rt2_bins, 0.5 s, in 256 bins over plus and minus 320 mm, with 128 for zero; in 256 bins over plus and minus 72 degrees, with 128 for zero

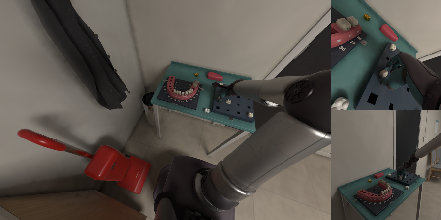R 584 -4 845, 0 0 -100, 100 0 0, 15, tips 15 26 124, 15 68 126, 6 44 74, -10 40 66, -21 39 60. Base. Camera 9 178 1416, 52 19 -83, 34 -94 0

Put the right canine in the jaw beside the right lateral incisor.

0 128 128 130 128 128 128 255 128 129 128 129 126 128 128 128 128 128 128 128 128 128 128 128 128 128
